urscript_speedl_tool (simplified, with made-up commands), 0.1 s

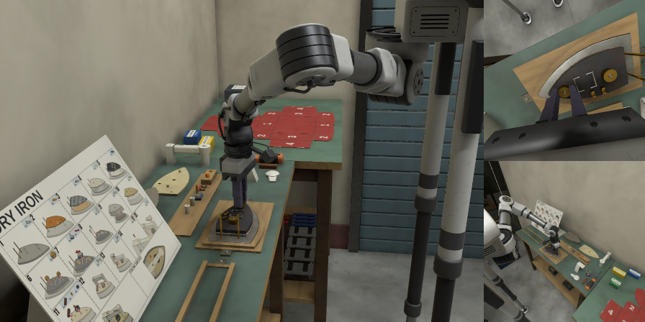R -20 548 1166, 0 100 0, -34 0 -94, 21. Base. Camera 1399, -1 36 93, 100 3 0

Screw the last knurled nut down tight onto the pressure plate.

speedl(in_tool([0.000, 0.000, 0.000, 0.00, 0.00, 0.00]), a=5)
rq_move(228)
set_base([0.000, 0.000, 0.00])
